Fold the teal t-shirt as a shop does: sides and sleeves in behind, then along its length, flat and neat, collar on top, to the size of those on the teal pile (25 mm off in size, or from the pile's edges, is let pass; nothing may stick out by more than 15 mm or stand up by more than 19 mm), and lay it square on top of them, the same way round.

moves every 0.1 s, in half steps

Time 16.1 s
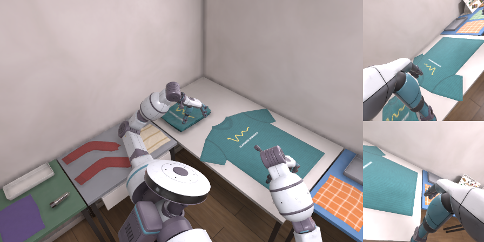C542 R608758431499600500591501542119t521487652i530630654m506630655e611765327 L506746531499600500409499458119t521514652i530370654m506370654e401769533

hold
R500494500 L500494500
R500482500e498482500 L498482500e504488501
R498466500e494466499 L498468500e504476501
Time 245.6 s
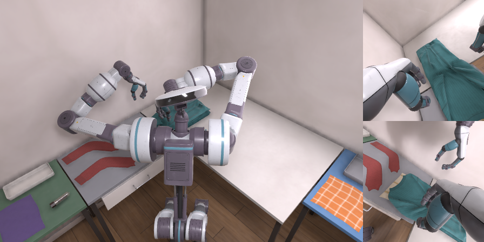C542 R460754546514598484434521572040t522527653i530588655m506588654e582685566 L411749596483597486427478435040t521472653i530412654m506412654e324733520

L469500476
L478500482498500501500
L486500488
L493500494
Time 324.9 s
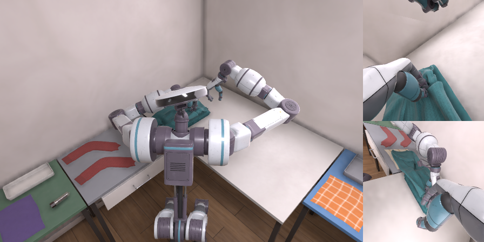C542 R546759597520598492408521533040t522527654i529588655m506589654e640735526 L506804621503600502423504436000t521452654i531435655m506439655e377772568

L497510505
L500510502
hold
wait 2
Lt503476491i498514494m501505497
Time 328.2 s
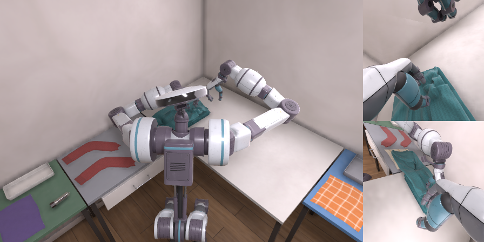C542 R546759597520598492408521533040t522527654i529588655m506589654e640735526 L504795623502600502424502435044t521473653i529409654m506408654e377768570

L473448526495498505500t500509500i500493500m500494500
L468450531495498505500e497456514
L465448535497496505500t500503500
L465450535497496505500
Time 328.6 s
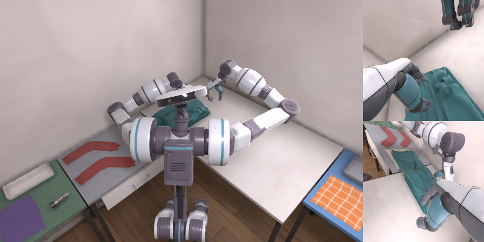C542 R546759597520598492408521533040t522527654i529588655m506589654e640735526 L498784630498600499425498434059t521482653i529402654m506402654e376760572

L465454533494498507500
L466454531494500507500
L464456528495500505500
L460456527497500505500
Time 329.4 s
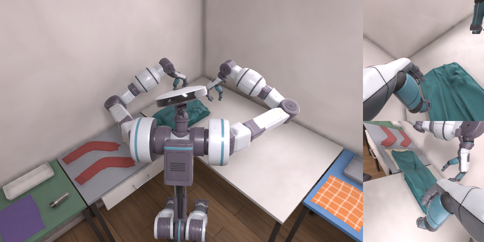C542 R546759597520598492408521533040t522527654i529588655m506589654e640735526 L482767641491599492426488434060t521482653i529402654m506402654e375749575

L478482513497500503500
L483486510
L490492508
L495496503
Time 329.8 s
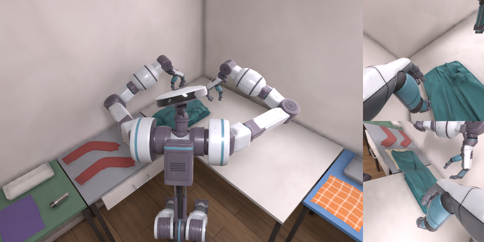C542 R546759597520598492408521533040t522527654i529588655m506589654e640735526 L479764643490599491426486434060t521482653i529402654m506402654e375747575

hold
hold
hold
Re503488497
Re506470493
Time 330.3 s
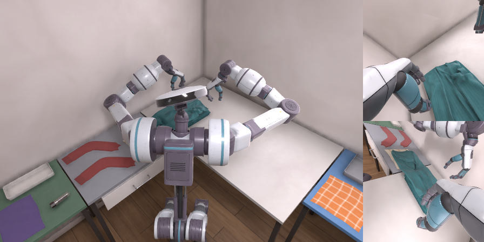C542 R546759597520598492408521533040t522527654i529588655m506589654e640734526 L478764643490599491426486434060t521482653i529402654m506402654e375747575

Re509458490
Re509456488
Re508452485 Le496494499
Re508450485
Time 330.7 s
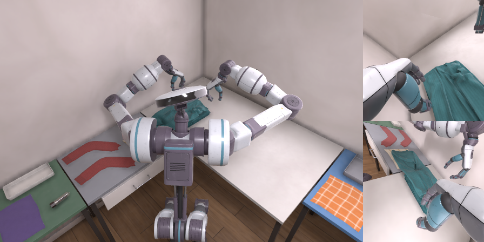C542 R546759597520598492408521533040t522527654i529588655m506589654e642725524 L478764643490599491426486434060t521482653i529402654m506402654e374746575

R502500500e505456489
Re505456489
Re503458488 Le502502500
Re500456490
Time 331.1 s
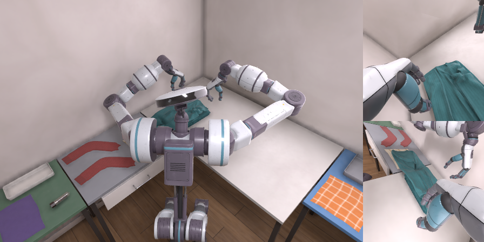C542 R546759597520598492408521533040t522527654i529588655m506589654e642715522 L478764643490599491426486434060t521482653i529402654m506402654e374746575

R502500499e501456488
Re499456489
Re499454487
Re496456491
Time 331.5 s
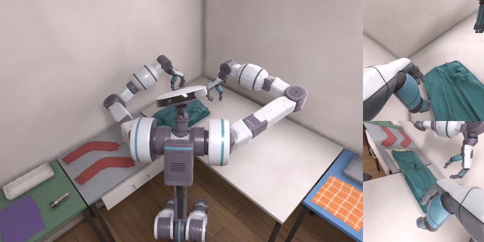C542 R546759597520598492408521533040t522527654i529588655m506589654e642706519 L478764643490599491426486434060t521482653i529402654m506402654e374746575

Re496458491
Re494456490
R500500500500500498500e492450490
Re489452493
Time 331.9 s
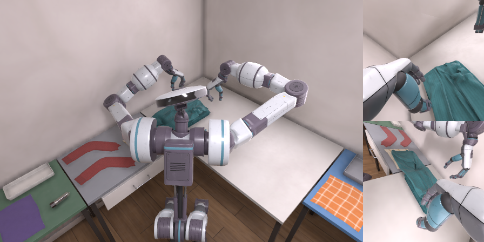C542 R546759597520598492408521533040t522527654i529588655m506589654e641697518 L478764643490599491426486434060t521482653i529402654m506402654e374746575

R500498500e492456490
R502500499e490454489
Re488452489
Re492466492
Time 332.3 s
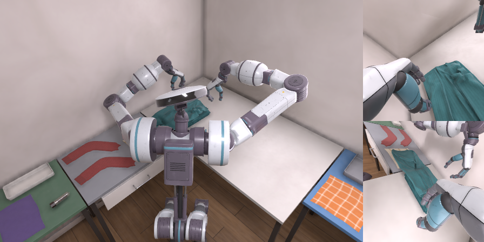C542 R546759597520598492408521533040t522527654i529588655m506589654e638687516 L478764643490599491426486434060t521482653i529402654m506402654e374746575

hold
hold
hold
R500500506500498500500t500502500i500498500m500498500 L503502503t500496500i500503500m500503500
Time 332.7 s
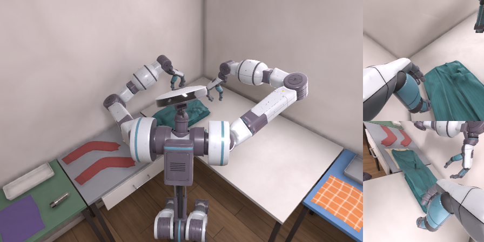C542 R546759597520598492408521533040t522527654i529588655m506589654e638685516 L478764643490599491426486434060t521482653i529402654m506402654e374746575

R499500514500494500500t500505499i500497499m500499499e499512512 L504502507t500493500i500506500m500506500
R499502522501490502500t500502500i500499500m500499500e499528520 L507504512t500490500i500509500m500509500
R497504528501486502500m500499500e500538527 L513506515t500498500i500501500m500501500
R498506534500482502500e495544536 L516508518t501490498i500506499m500503499
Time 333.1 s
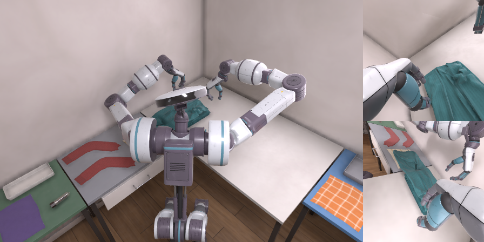C542 R546759601519598494406520527036t522530653i529586655m506587654e637690519 L480765645490599491426486434045t521474653i529410655m506409654e376746576

R496508540500478502500e488534540 L517508523t500499500i500502500m500503500
R496512549500474502500e479520544 L518512525500500498500t500497500i500504500m500504500
R495514552501472504500e472512547 L520514528502500499500t500501500i501500500m500499500
R491516551501470504500 L522518528502500499500t501489498i500507499m500503499
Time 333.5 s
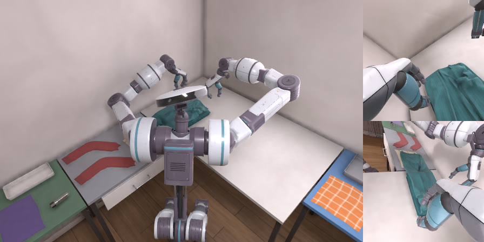C542 R545761610518598498402518509036t522530653i529587655m506586654e633695529 L484767650490599491426487434039t521471653i530413654m506412654e381747578

R492518548499470504500 L522518528t500500501i500501500m500501500
R492518548499468504500 L523518524503500497500t500499500i500501500
R491520545500468502500 L523518522t499504501i500498501m500501501
R487522542500468502500e461518550 L521518522
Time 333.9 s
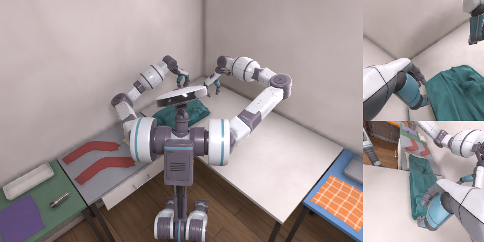C542 R543765621515599501402515487036t522530653i529587655m506586654e626700539 L489771656492599492426489434035t522469653i530415654m506413654e386749580

R486522540499468504500e462516544 L522520520502500499500
R488526538499466504500e460520546 L522524520503500497500t500501500
R489530536499466504500 L520526519503500497500
R487532536500466502500 L520526517505500497500
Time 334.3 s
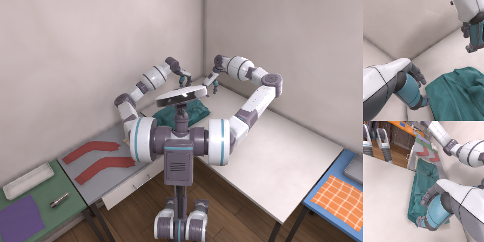C542 R540770629510599504408511463036t522530653i529587655m506586654e618705549 L493775660493600493426491434036t521470653i530414655m506414655e390751582

R486534532498466501500 L520528517
R487534528498468501500 L517526516503500497500
R487530526498472501500e458518535 L513522514
R491526520500478502500e464512528 L512520509502500499500
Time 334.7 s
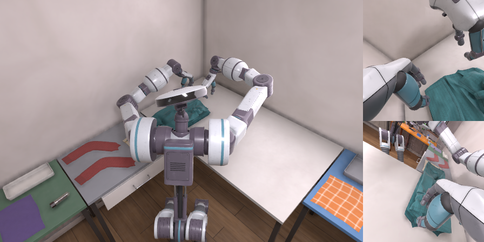C542 R538777635507600504419508443036t522530653i529587655m506586654e609711558 L497781663495600495426493434036t521470653i530414655m506414655e393754582

R492522515500482502500 L511516507502500499500
R496518509500486500500 L507514506
R494512507500490500500 L505510503
R497504505500494500500
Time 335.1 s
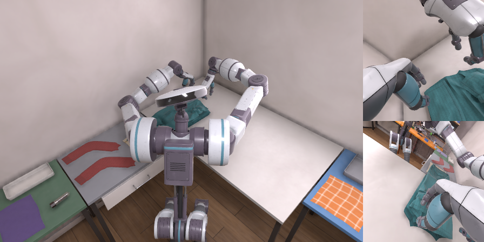C542 R536781638505600505425507434036t522530653i529587655m506586654e604713562 L499784665496600496425494434036t521470653i530414655m506414655e395755582

hold
hold
hold
R499506498 L501504502
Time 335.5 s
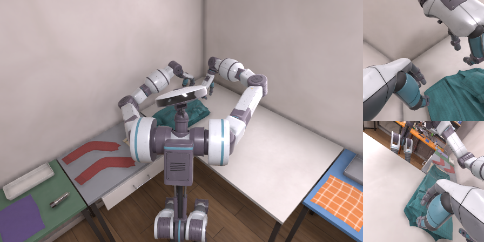C542 R536781638505600505426507433036t522530653i529587655m506586654e603713562 L499784665496600496426494434036t521470653i530414655m506414655e395756582

R498512493498500501500 L503512505
R495520488495500505500 L502520509e502502500
R493528486494500507500 L503528511e506504501
R490534483494500507500 L505532512500500502500e510510500
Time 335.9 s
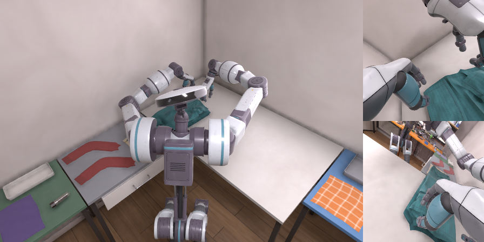C542 R534786635502600501426502433036t522530653i529587655m506586654e604716562 L500789666495600496426494434036t521470653i530414655m506414655e396756582

R488536481492500508500 L507538512e514512501
R489540479492500508500 L507538514500500502500
R490540481492500508500 L507538514498500501500
R490536481494500509500e507522496 L505536512
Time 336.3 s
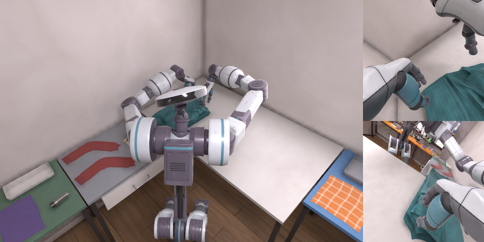C542 R532794631496600496426494433036t522530653i529587655m506586654e605723562 L501796669494600494426492434036t521470653i530414655m506414655e399759583

R491530485494500507500 L504532509500500502500
R493522488495500505500 L502522507
R494516490497500503500 L503512505
L501506502
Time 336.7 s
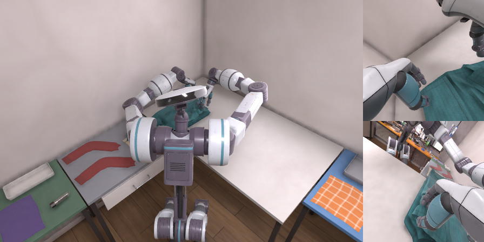C542 R530798628493600493426490433036t522530653i529587655m506586654e606726561 L502801671493600494426491434036t521470653i530414655m506414655e401761583

R498500500500500502500
R500500500
hold
hold
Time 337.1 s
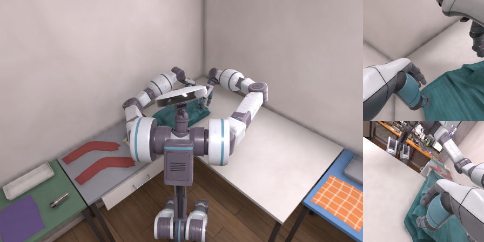C542 R530798628492599493426489433036t522530653i529587655m506586654e606726561 L502801671493600494426491434036t521470653i530414655m506414655e401761583

R500504500 L500504500
R500510500 L500510500
R500518500 L500516500
R500520500 L500520500
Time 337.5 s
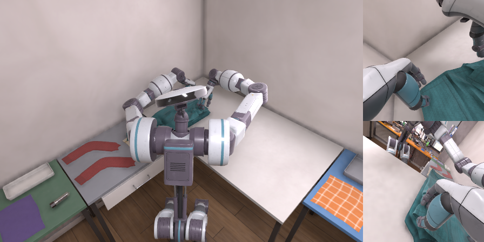C542 R530801628492599493426489433036t522530653i529587655m506586654e606727561 L502803670493600494426491434036t521470653i530414655m506414655e401762582

R500520500 L500518502
R500514500 L500514502
L500508500
hold
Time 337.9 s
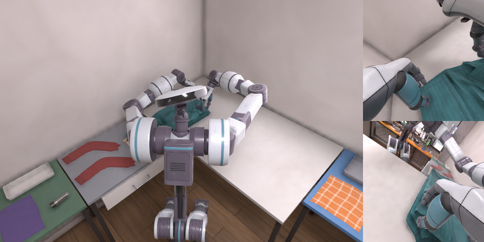C542 R530803628492599493426489433036t522530653i529586655m506586654e606729561 L502806671493600494426491434036t521470653i530414655m506414655e402763582

hold
hold
hold
R500508500e498494501 L500504500
R500512500e498498501 L500508500
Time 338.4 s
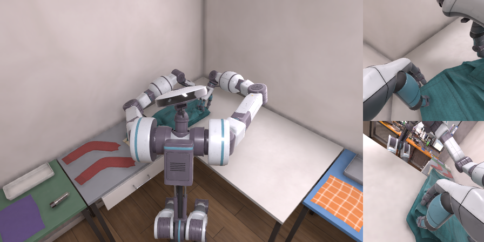C542 R530804628492599493426489434036t522530653i529586655m506586654e606729561 L502806670493600494426491434036t521470653i530414655m506414655e401763582

R500510500
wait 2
Ri501500500m500500501
hold
Rt500503500i500497500m500498500 Lt500497500i500503500m500503500
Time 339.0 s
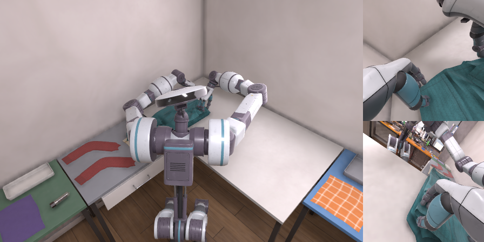C542 R530804628492599493426490433036t522530653i530586655m506586655e605729562 L502807670493600494426491434036t521470653i530414655m506414655e402764582

R500506500t500505500i500495500m500495500 L500504500t500495500i500506500m500505500
R500508500t500506500i500495500m500495500 L500506502i500506500m500505500
Rt500506500i500495500m500495500 L500506502t500495500i500506500m500505500
Rt500505500i500495500m500494500 Lt500494500i500506500m500505500
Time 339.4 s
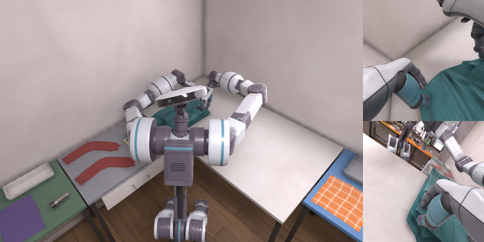C542 R530804628492599493426490433025t522535654i530580655m506582655e605729562 L501807670493600494426491434027t521467654i530421655m506421655e402764582

Rt500506500i500494500 Li500506500m500506500
Rt500506500i500494500m500497500 Lt500493499i500507499m500506499
Rt500506500i500494500m500500499 Lt501492499i500509499m500506499
Rt500506500i500494500 Li500508499m500505500
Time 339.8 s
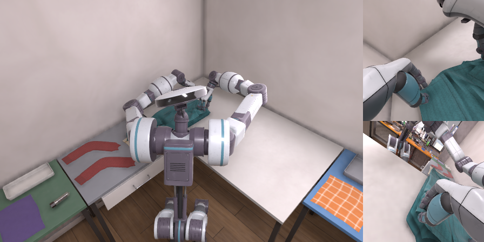C542 R530804628492599493426489433014t522541654i530573655m506580654e605729562 L501806670493600494426491434015t521463654i530428655m506428654e402764582

Rt500506500i500494500 Lt501499500i500506500m500504501
R501508502t500507499i500493499 L501508502i500506500m500505500
Rt500507499i500493499 Li500507499m500506499
Rt500507499i500493499 Li500508499m500506499
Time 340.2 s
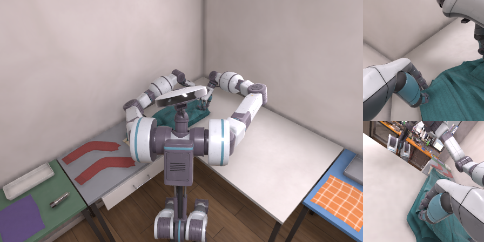C542 R530805628492599493426489433007t522546654i530567655m506580654e605729562 L502806671493600494426491434011t521465654i530434655m506433655e402764582

Ri500493499m500501500 Lm500505500
Rt500503499i499497499 Lm500505500
Rt500507498i499494498m500498500 Lt500494499i500503499m500500499
Rt500511497i499492497m500497500 Lt501489498i500505498m500501499
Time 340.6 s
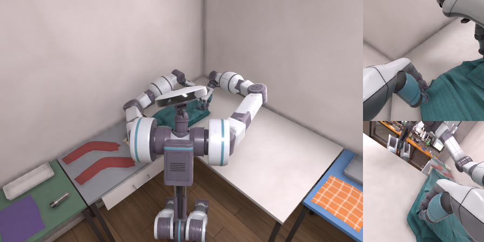C542 R530805628492599493426490434006t521547654i530566656m506580654e605729562 L502807671493600494426491434006t521464654i530439654m506436654e402764582

Rt501512497i499491497m500496500 Lt501486497i500507498m500502499
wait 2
Ri500490496
Rt502513496i500489496m500497499 Lt501486497i499508497m500503499
Rt503521492i499484494m500494498 Lt502478494i499513495m500505497
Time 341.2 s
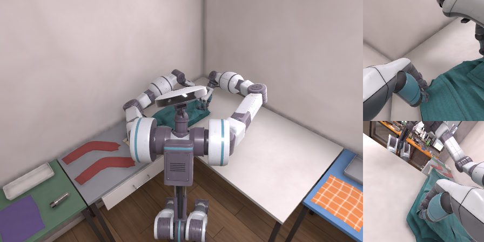C542 R530804628492599493426489433003t521548654i530566656m506578654e605729562 L502806670493600494426491434004t521462654i530438655m506437654e402764582

Rt504528488i499479491m500492497 Lt503471490i498518492m501508496
R501504502t504528488 L500504502t503470490i498519492m501508496
R503498503498500500500 L500498500498500501500
R505490505498500501500t506521491i492489495 L502490500
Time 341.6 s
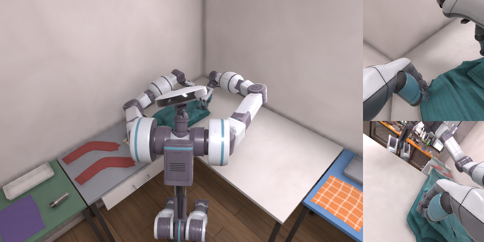C542 R531804628492599492426489434000t517556651i536557653m506576653e605729562 L501806670493600494426490434002t521460654i529439654m506438654e402763582

R505482505497500503500 L502482500497500503500m501508496
R507476506497500505500i494488495 L498476500495500505500t504470490
R507472506495500505500i498485493 L499472498494500507500
R508472508492500506500 L499470498494500509500m500509496
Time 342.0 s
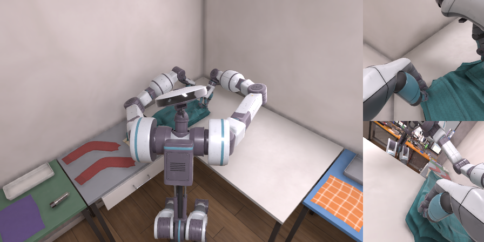C542 R532800629489599490426485434000t514557650i532559654m506576653e605729562 L501802670489599491426486434002t520460654i528439654m507438654e404760584

R508474508492500506500e493496504 L498474500492500508500e516468512
R508480508494500507500i494492496e495498503 L496478499492500508500t504470489
R506484508494500507500e493496504 L496482499494500507500
R505488505e495502503 L496488499495500505500
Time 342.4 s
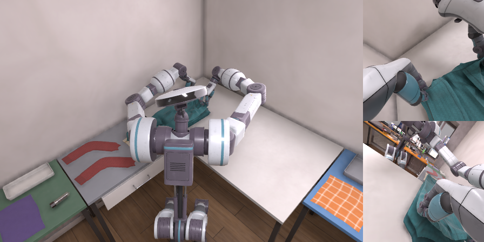C542 R533795631484598485428478435000t514558650i532557653m506577653e604729563 L500797670484598486427478435001t520460654i528439654m506439654e407754586

R503490505497500503500t510518493i497488495e495502505 L496492501497500505500
Ri498488494 L498496500
hold
Ri497488494
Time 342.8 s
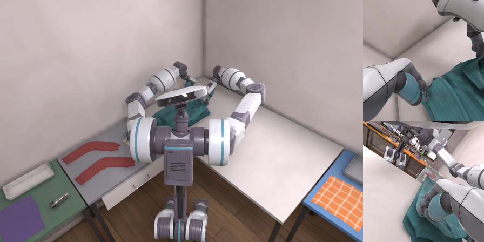C542 R533794631482597484428476435000t515558650i533556653m506577654e603729563 L500796670482597484428476435001t520460654i528439654m506439654e408753587

Ri495490495
Rt509518493
Ri497488495
Ri501486494
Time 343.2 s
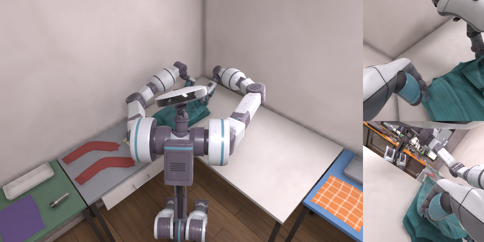C542 R533794631482597484428476435000t512558650i530558653m505578654e603729563 L500796670482597484428476435001t520460654i528439654m506439654e408753587

Rm501492497
Ri495491495
Ri494492496
Rm500491497
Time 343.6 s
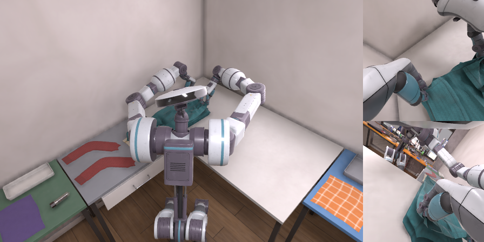C542 R533794631482597484428476435000t514559650i532556653m506578654e603729563 L500796670482597484428476435001t520460654i528439654m506439654e408753587

Ri497489495
Rt513518493i501486494
hold
Ri497489495
